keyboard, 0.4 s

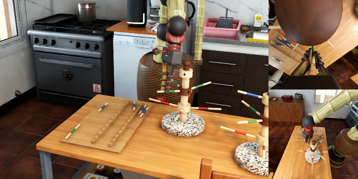R 141 580 1424, -14 99 -7, 43 -1 -90, 8. Base. Camera 795, 0 38 92, 100 0 0

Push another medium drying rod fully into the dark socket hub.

> z12
